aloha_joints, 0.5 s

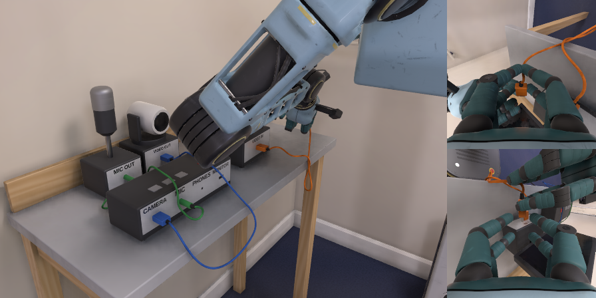R joints 60 73 -87 111 121 -54 -77, 371 -174 120, -12 70 -71, 0 71 70, 24, tips 19 -20 131, 19 20 131, -19 20 131, -19 -20 131. L joints 40 20 -88 116 17 -52 16, 314 -161 107, 29 -71 -64, 2 68 -74, 0, tips 19 5 131, 19 -5 131, -19 -15 131, -19 15 130. Torso joints 754. Base. Camera -66 675 417, 56 -73 -40, -79 -61 0
[0.699, 0.341, -1.532, 2.024, 0.293, -0.900, 0.282, 0.00, 0.019, 0.005, 0.131, 0.019, -0.005, 0.131, -0.019, -0.015, 0.131, -0.019, 0.015, 0.130, 1.049, 1.275, -1.514, 1.930, 2.109, -0.947, -1.337, 0.22, 0.019, -0.020, 0.131, 0.019, 0.020, 0.131, -0.019, 0.020, 0.131, -0.019, -0.020, 0.131, 0.754, 0.000, 0.000, 0.000]

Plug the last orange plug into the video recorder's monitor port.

[0.771, 0.472, -1.570, 2.158, 0.372, -1.074, 0.247, 0.00, 0.019, -0.024, 0.111, 0.019, 0.033, 0.099, -0.019, 0.025, 0.103, -0.019, -0.023, 0.105, 1.241, 1.307, -1.431, 2.118, 2.022, -0.989, -1.172, 0.12, 0.019, -0.014, 0.131, 0.019, 0.014, 0.131, -0.019, 0.014, 0.131, -0.019, -0.013, 0.131, 0.754, 0.000, 0.000, 0.000]
